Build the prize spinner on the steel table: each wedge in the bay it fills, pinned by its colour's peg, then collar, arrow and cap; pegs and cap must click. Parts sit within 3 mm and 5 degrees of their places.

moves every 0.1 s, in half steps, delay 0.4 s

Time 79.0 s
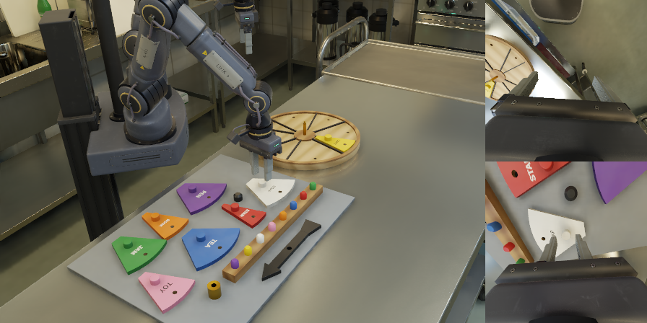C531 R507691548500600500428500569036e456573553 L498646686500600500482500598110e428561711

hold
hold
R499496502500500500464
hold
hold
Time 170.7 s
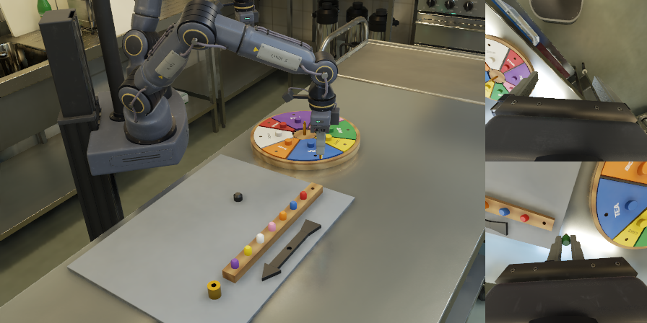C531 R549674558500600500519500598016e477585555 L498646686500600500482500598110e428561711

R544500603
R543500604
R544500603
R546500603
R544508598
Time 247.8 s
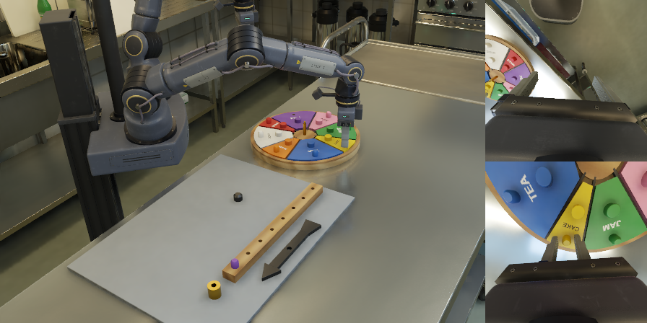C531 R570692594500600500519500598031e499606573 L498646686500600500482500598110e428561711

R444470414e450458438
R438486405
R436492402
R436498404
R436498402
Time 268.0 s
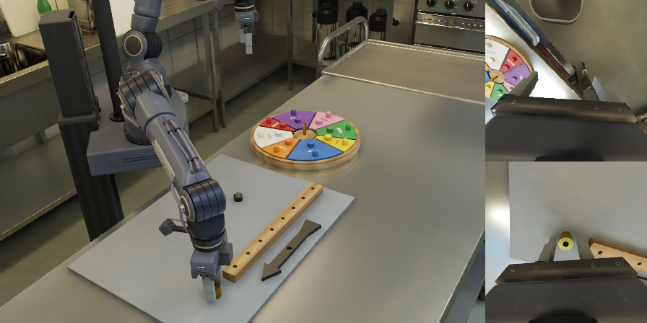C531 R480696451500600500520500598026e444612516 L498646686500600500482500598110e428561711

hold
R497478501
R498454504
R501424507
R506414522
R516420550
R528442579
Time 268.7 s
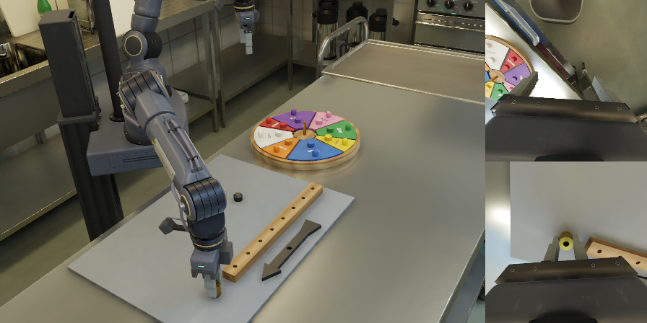C531 R480693451500600500520500598025e444609517 L498646686500600500482500598110e428561711

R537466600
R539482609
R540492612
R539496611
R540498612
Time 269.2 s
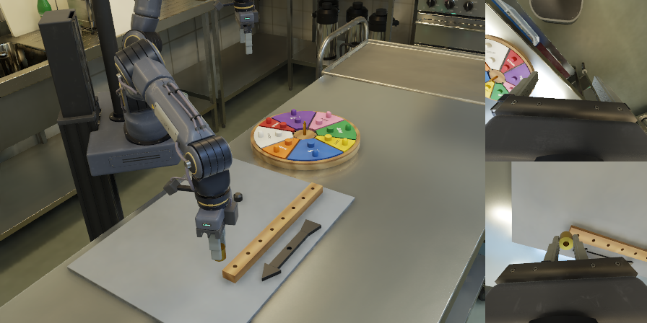C531 R485677465500600499520501598025e443592526 L498646686500600500482500598110e428561711

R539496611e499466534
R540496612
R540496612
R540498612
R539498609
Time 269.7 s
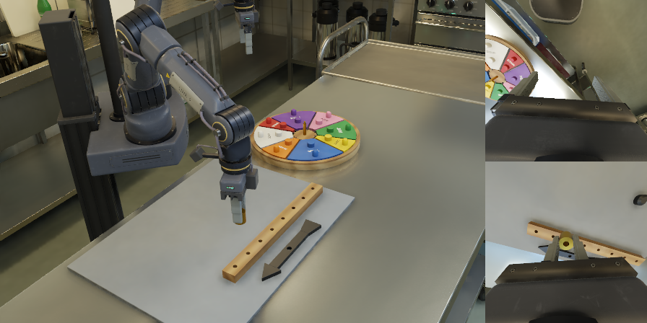C531 R496676493500600500520501598025e443579538 L498646686500600500482500598110e428561711

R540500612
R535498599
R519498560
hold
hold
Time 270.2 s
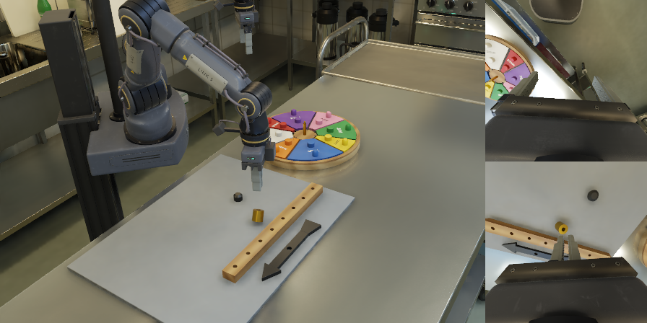C531 R506676521500600500520500598000e446574545 L498646686500600500482500598110e428561711

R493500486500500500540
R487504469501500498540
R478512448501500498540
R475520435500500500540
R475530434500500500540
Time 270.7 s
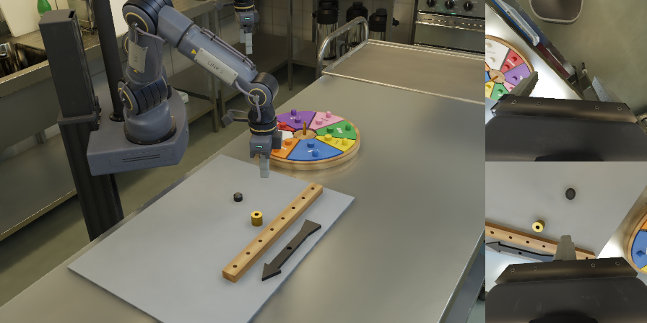C531 R509676528500600500520500598000e447573547 L498646686500600500482500598110e428561711

R480538444500500500536
R485542463
R491536481
R495524491
R496514498
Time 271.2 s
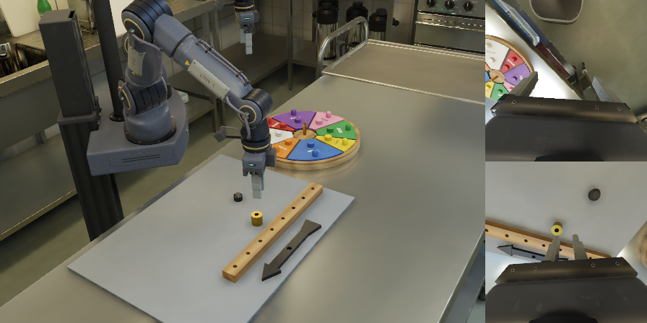C531 R504683513500600500520500598039e447578541 L498646686500600500482500598110e428561711

R497504501
hold
hold
R497510501
R499522502
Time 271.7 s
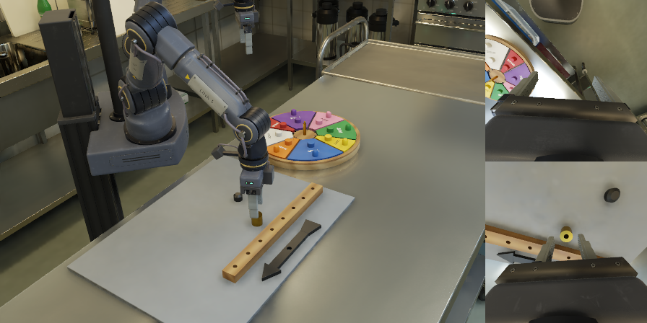C531 R503689510500600500520500598046e449581538 L498646686500600500482500598110e428561711

R498528504
R498522504
R497518501
R497516501
R497512501
hold
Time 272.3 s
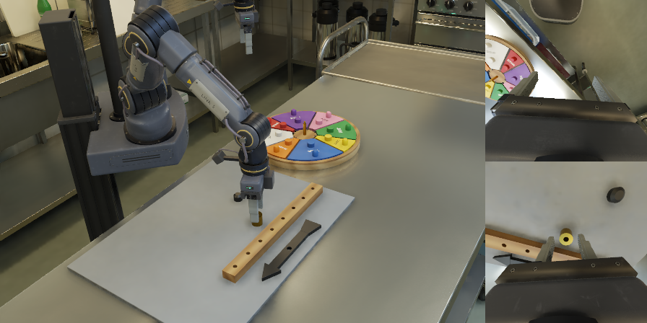C531 R503694510500600500520500598046e451583537 L498646686500600500482500598110e428561711

hold
R499496502498500499460
R499496502498500499460
R497498501500500500460
R497498501500500500462
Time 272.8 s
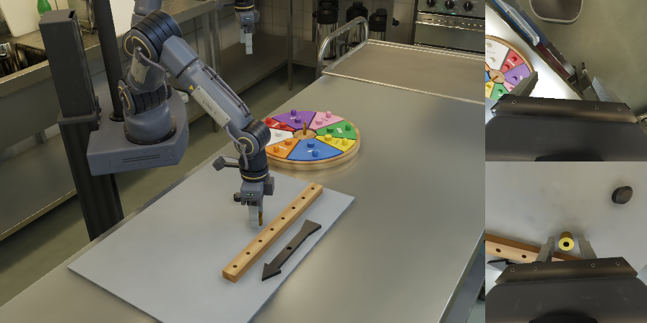C531 R503697510500600500520500598046e451584536 L498646686500600500482500598110e428561711

hold
hold
hold
hold
hold
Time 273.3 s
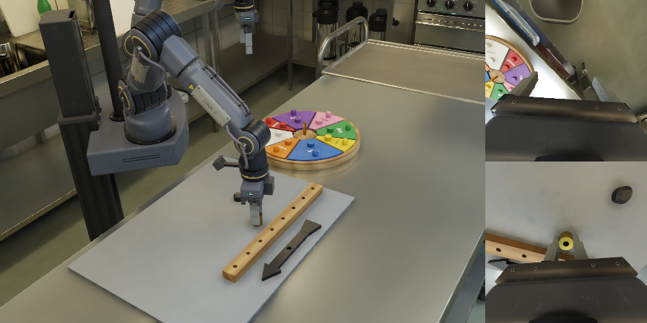C531 R503697510500600500520500598025e452584536 L498646686500600500482500598110e428561711

hold
R497478501
R498456504
R501428509501500498500
R505416519
R514420545
R526442573
R534466596e501482524
R537482604
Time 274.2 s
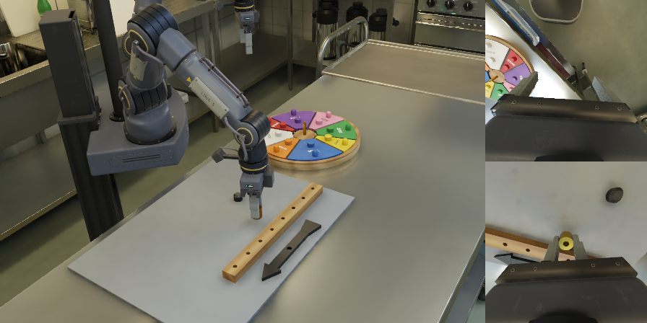C531 R503687511501600500520500598025e448578541 L498646686500600500482500598110e428561711

R537492608
R539496611
R539498609
R539498609
R539498609
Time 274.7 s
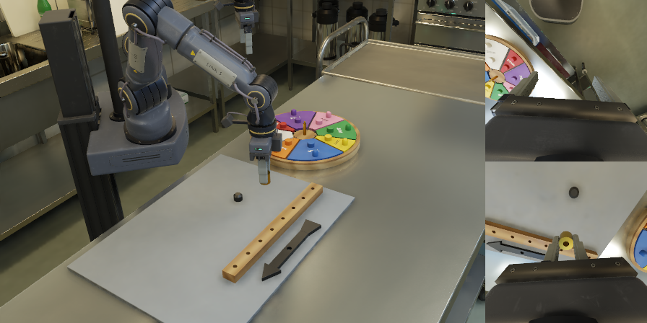C531 R511676532500600500520500598025e448573548 L498646686500600500482500598110e428561711

R539496611
R537498608
R539498609e554520516
R538498607
R537496608
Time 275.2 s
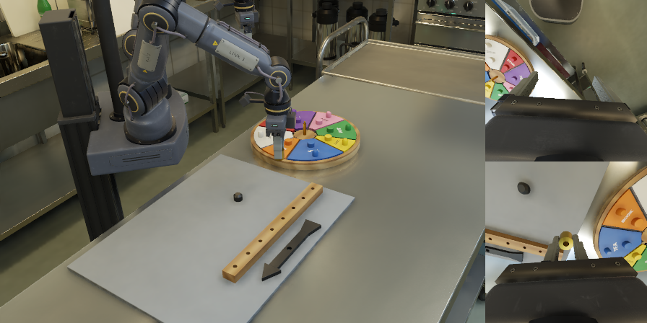C531 R521676560500600500520500598025e457574552 L498646686500600500482500598110e428561711

R539496609
R538498607
R536500601
R534502596
R528504583
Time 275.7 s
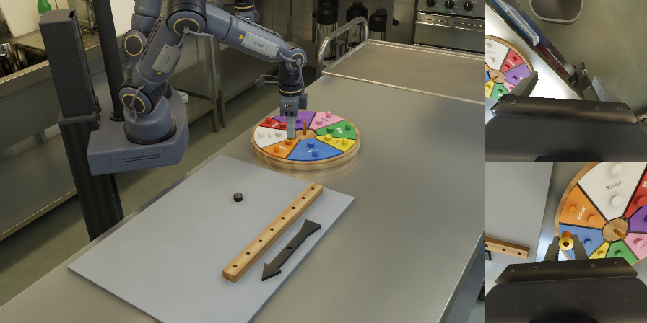C531 R531676587500600500520500598025e472579559 L498646686500600500482500598110e428561711

R520506562
R511506537
R505506519
R502504505
hold
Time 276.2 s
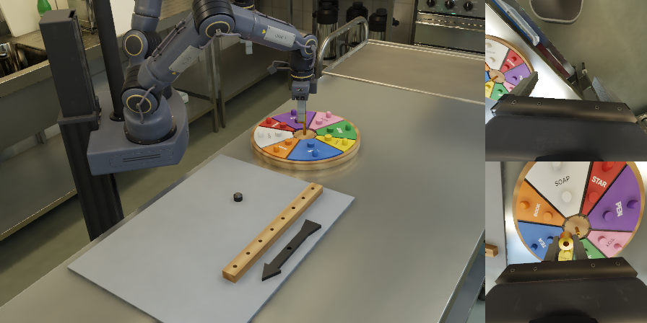C531 R540677611500600500520500598025e484584570 L498646686500600500482500598110e428561711

hold
hold
hold
hold
hold
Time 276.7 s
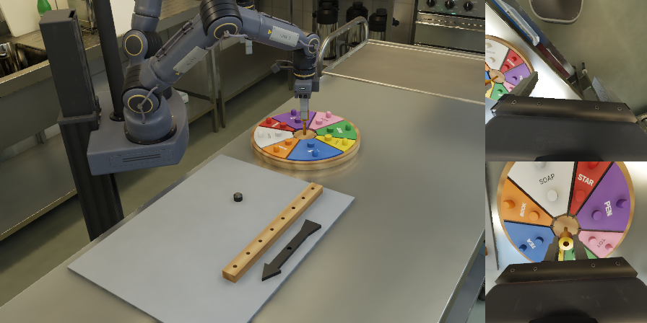C531 R542679615501600500520500598025e485586571 L498646686500600500482500598110e428561711

R498498499
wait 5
R498500499
R498504499e507510494
R498510499
R497510501
R497510501
R498510499500500500500
R498510499
R498510499
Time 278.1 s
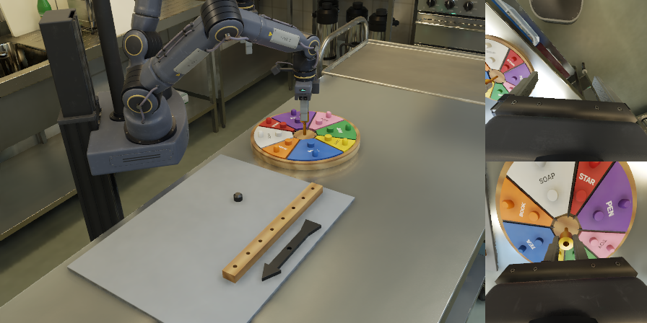C531 R542681614500600500520500598025e486587571 L498646686500600500482500598110e428561711

R497510501
R497510501
R497508501
R498510499
R498510499
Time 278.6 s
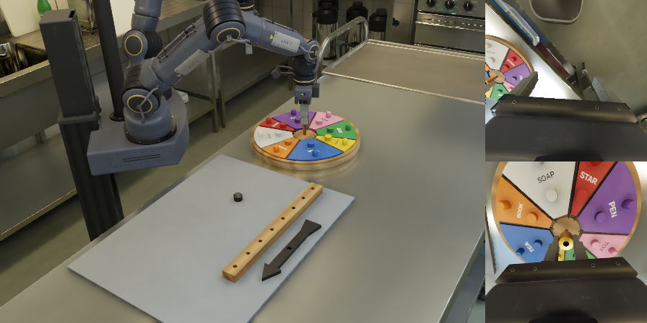C531 R542684614500600500520500598025e488588571 L498646686500600500482500598110e428561711

R498510499
R497510501
R497510501
R497510501
R498510499
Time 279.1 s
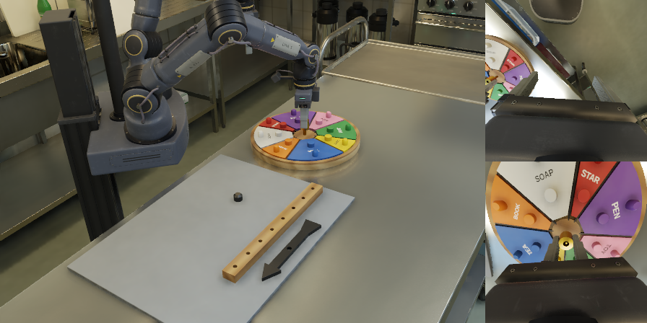C531 R542687614500600500520500598025e489589571 L498646686500600500482500598110e428561711

R498510499
R498510499
R497510501
R497508501
R497504501
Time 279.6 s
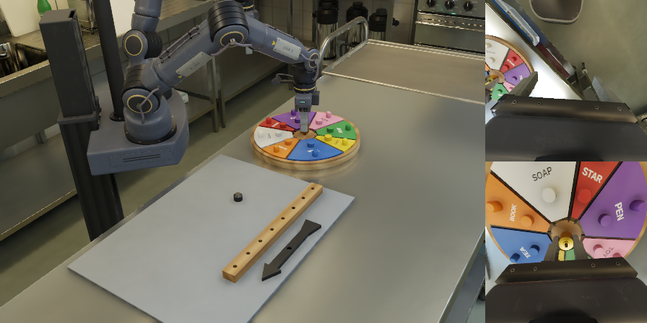C531 R542690614500600500520500598025e490591571 L498646686500600500482500598110e428561711

hold
hold
R498500499500500500517
hold
hold
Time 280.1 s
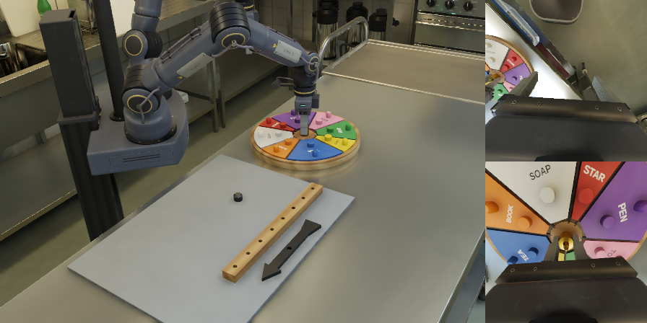C531 R542692614500600500520500598025e490592572 L498646686500600500482500598110e428561711

hold
hold
hold
R497498501
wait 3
R498478499500500500495
R497458497
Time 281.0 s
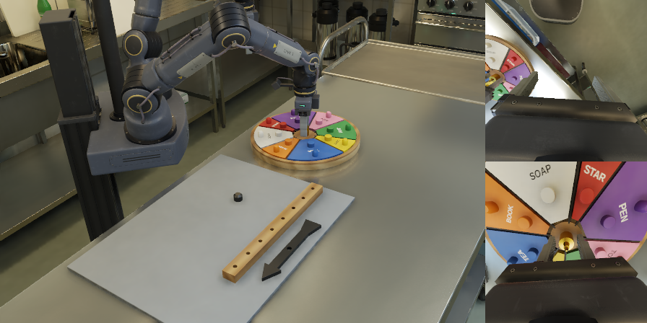C531 R542692614500600500520500598042e491592572 L498646686500600500482500598110e428561711

R495440481500496500500
R490440455500492500500
R486454423500482500500
R482472402501474503500
R481486388499468502500e455492436
R481494388500468500500
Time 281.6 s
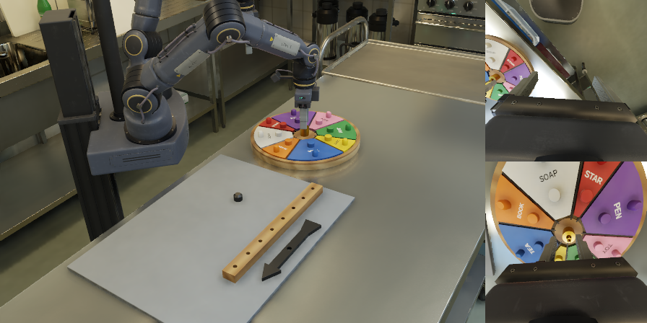C531 R541682610500600500517500599037e485587569 L498646686500600500482500598110e428561711

R479498388500468500500
R479498388500468500500
R480498386500468500500
R481498388500468500500
R481498388498468499500
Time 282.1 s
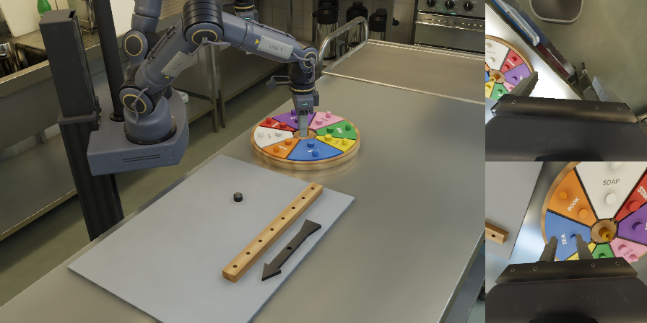C531 R537679583500600501491499600037e473583554 L498646686500600500482500598110e428561711

R481500388498466499500
R479498388498466499500e470512462
R478498385500466500500
R479498389500468500500
R480500390500468500500
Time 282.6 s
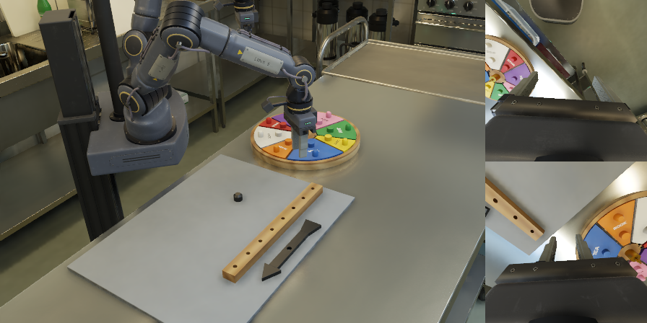C531 R532679554500600500463500593037e464583545 L498646686500600500482500598110e428561711

R481498388498468499500
R479498388498468499500
R479498388498468499500
R479500388500468500500
R480502390500472500500e496544464
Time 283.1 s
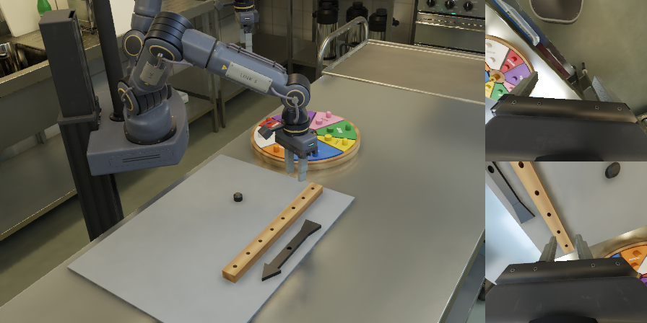C531 R528679525500600501438499578037e457587536 L498646686500600500482500598110e428561711

R480506392498478499500e498550462
R482514406498486499500
R485522420498492499500
R488530445
R491534464497498501500
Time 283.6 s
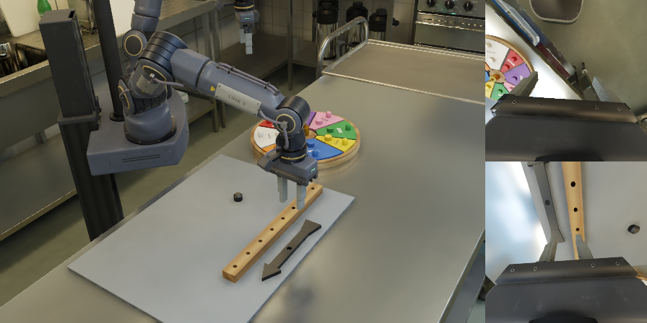C531 R523680496500600501420499560037e455597527 L498646686500600500482500598110e428561711

R495528485
R499518497
R499506502
hold
hold
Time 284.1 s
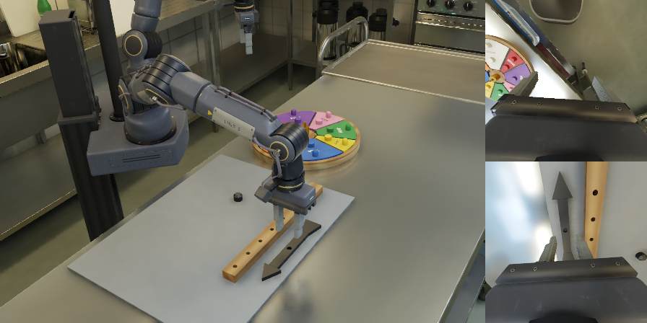C531 R521687483499600500418499557037e457607523 L498646686500600500482500598110e428561711

hold
hold
hold
R497496503
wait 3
R497510501501500498500
R497524501
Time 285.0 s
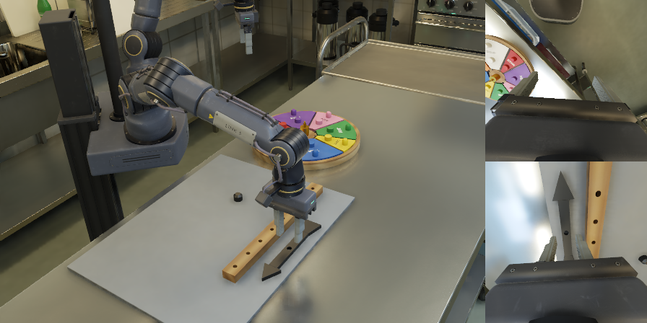C531 R521688483499600500418500557037e457607523 L498646686500600500482500598110e428561711

R497532501
R499532502
R499532502
R499530502
R497518501
hold
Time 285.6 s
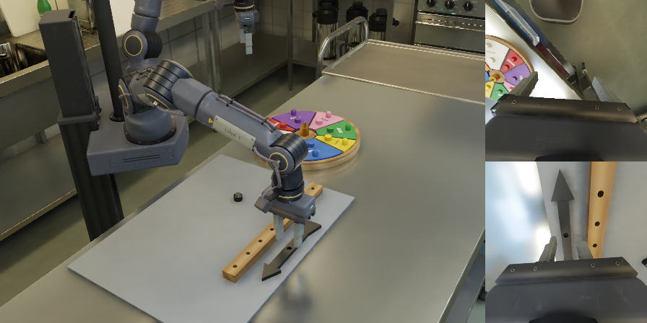C531 R521693483500600500418500557037e458609522 L498646686500600500482500598110e428561711

R497498501
R497498501500500500463
hold
hold
hold
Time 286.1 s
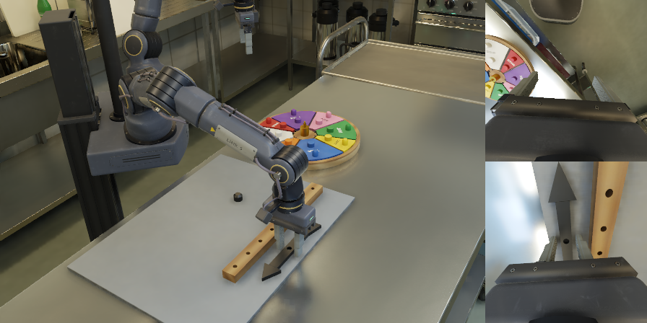C531 R521699483500600500418500557037e459612521 L498646686500600500482500598110e428561711

hold
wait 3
R497476501
R497454503
R498426506
R500416515
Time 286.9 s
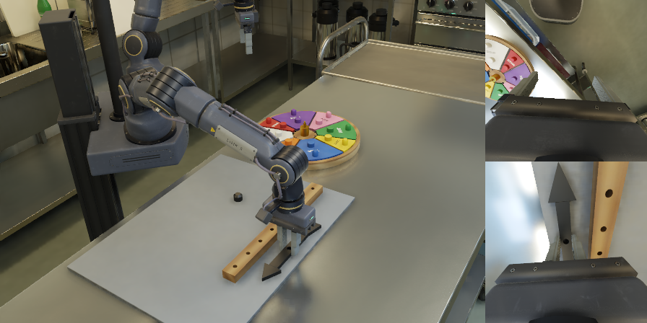C531 R521699483500600500418500557021e459612521 L498646686500600500482500598110e428561711

R506420539
R508442570e486450523
R513464594e487450525
R515478610e493454527
R516490613
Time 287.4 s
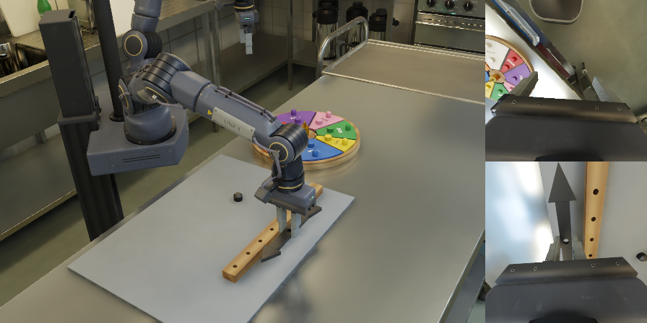C531 R522683486500600500418500557021e457602525 L498646686500600500482500598110e428561711

R517496617
R517498617
R515498615
R515496615
R517496617
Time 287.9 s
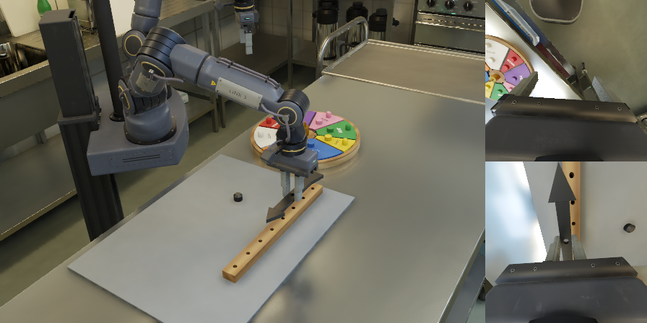C531 R526678513500600500418500557021e455590532 L498646686500600500482500598110e428561711

R517496615e521492522
R515498615e527496520
R515498615e531498524
R516498613e536500528
R517498615e540504529
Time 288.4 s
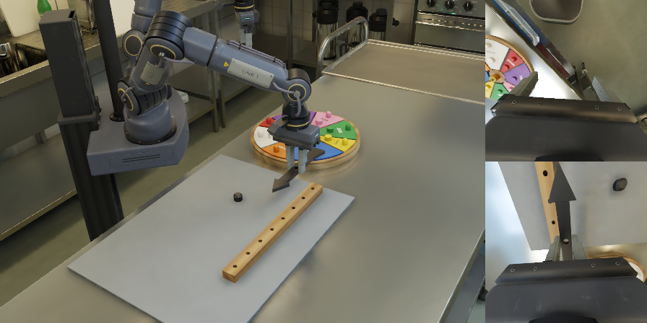C531 R530678542500600500418500557021e459585539 L498646686500600500482500598110e428561711

R517498615e542506530
R517498617e546508534
R515498615e549510538
R515496615e550512540
R517498617e553516546
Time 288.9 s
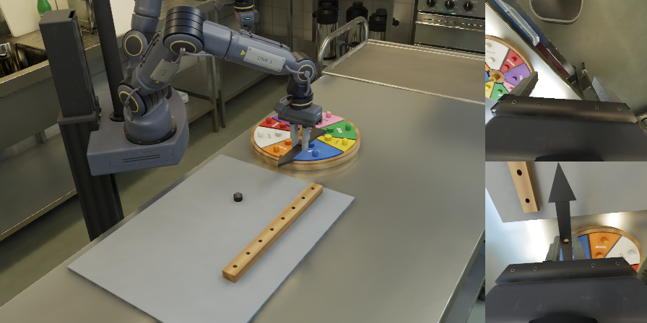C531 R535678571500600500418500557021e468585546 L498646686500600500482500598110e428561711

R515500610e551518549
R514504603e548520550
R512506587e542520545
R509508562e531516535
R504508536e519512521
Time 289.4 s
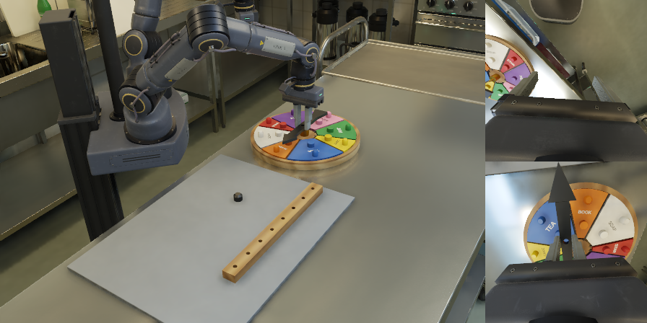C531 R539678600500600500418500557021e481588557 L498646686500600500482500598110e428561711

R501508520e513510512
hold
hold
hold
hold
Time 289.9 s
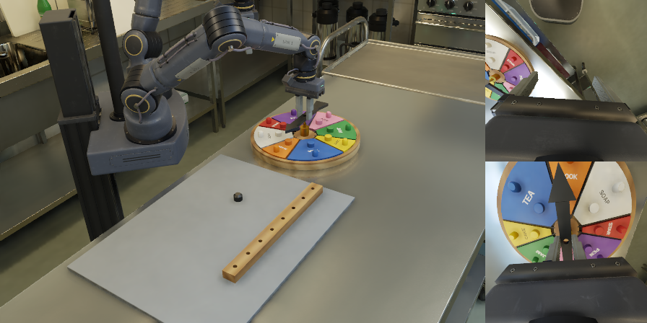C531 R542680614500600500418500557021e488592565 L498646686500600500482500598110e428561711

R498500499
hold
hold
R498498499
hold
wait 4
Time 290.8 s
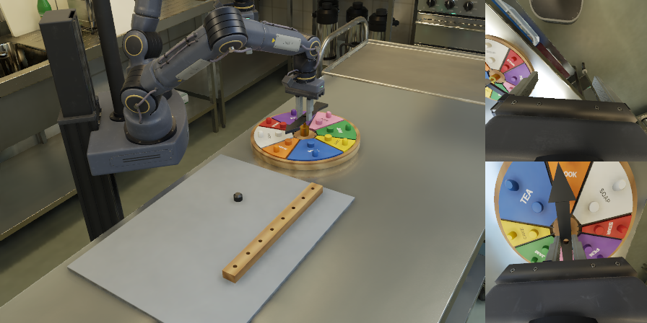C531 R542681614500600500418500557021e488592565 L498646686500600500482500598110e428561711

R498502499
R498506499
R498510499
R498510499
R498510499
R498510499
R497510501
R497510501
R497510501
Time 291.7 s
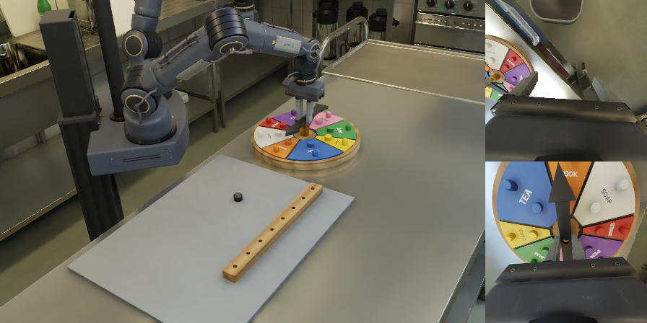C531 R542683614500600500418500557021e489593565 L498646686500600500482500598110e428561711

R498510499
R498510499
hold
hold
hold
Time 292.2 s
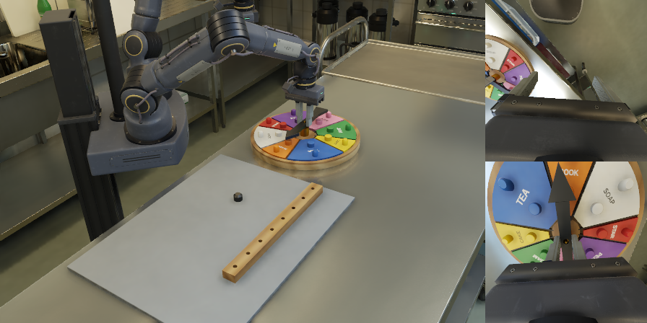C531 R542686614500600500418500557021e490594565 L498646686500600500482500598110e428561711

R497500501500500500514
hold
hold
hold
hold
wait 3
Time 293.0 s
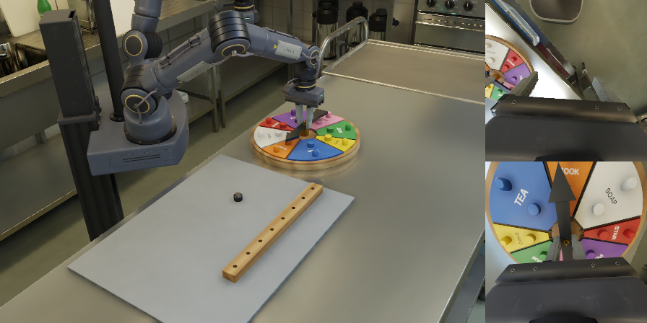C531 R542687614500600500418500557028e490595565 L498646686500600500482500598110e428561711

R500480500500500500507
R497462497
R487458484500502500500
R472466463500506500500
R457476437500516500500
R444484421500524500500
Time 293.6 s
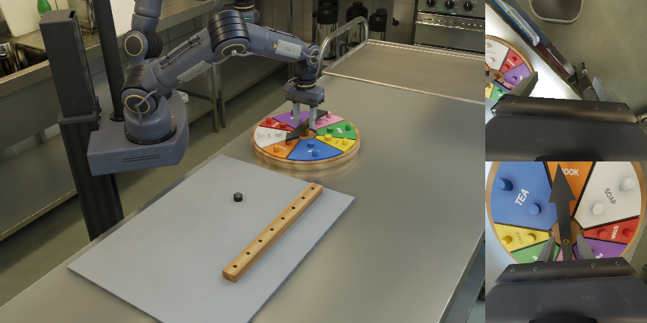C531 R542684614500600500418500557042e489593565 L498646686500600500482500598110e428561711

R438492409500530500500e430460454
R436496409500530500500e429464458
R437498407500532500500
R435498406499532502500
R437498407499532502500
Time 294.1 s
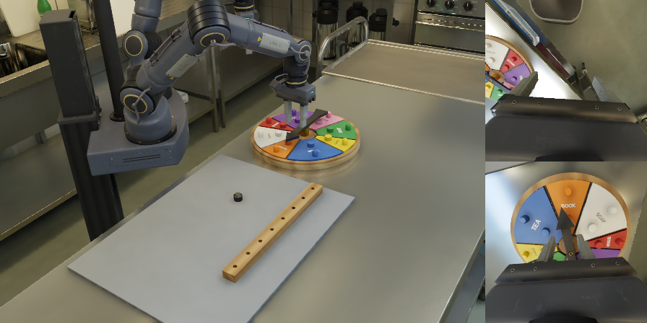C531 R531679598500600500427500569042e475584556 L498646686500600500482500598110e428561711

R436500409500530500500
R435500406500532500500
R434498408500532500500
R438498409499530502500
R436500409499530502500
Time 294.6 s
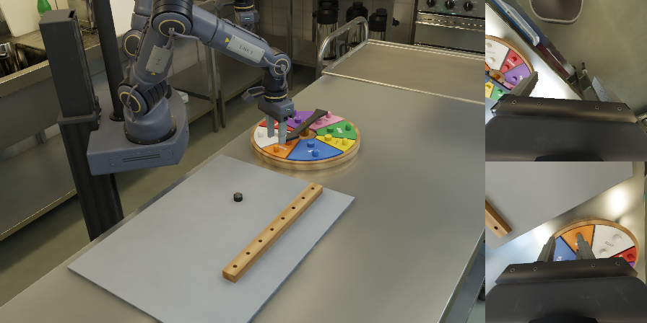C531 R515679574500600500449500586042e456574550 L498646686500600500482500598110e428561711

R439504412500524500500
R440508415498518499500
R448516427498512499500
R459524442499508502500
R472534463
